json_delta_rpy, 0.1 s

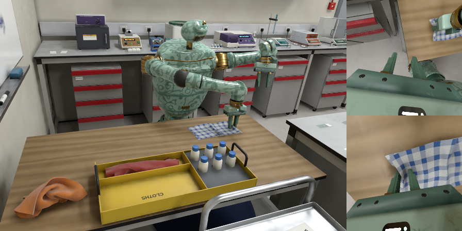R 580 96 814, 5 -3 -100, -1 -100 3, 21. L 489 319 1001, 31 -15 -94, -41 -91 1, 39. Base. Camera 1600 -640 1462, -84 32 -44, 34 94 5

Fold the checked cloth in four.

{"right": {"position": {"x": -0.1, "y": -0.9, "z": 0.1}, "rotation": {"roll": -0.2, "pitch": 0.0, "yaw": 0.0}, "grip": 0.14}}
